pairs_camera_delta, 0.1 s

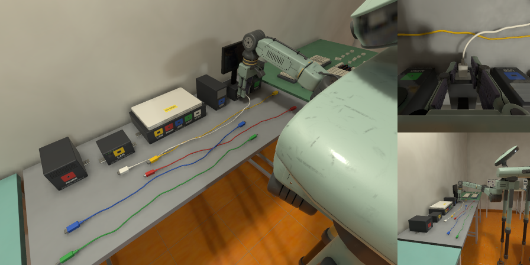R 227 -203 992, 1 70 72, -81 43 -41, 30. Base. Camera 591, -6 -74 -67

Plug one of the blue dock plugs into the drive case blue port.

position x=+4 y=-3 z=-27 rotation rx=+0.3 ry=+4.1 rz=+3.7 grip=+9 | base forward=+0 left=+0 turn_left=+0.0
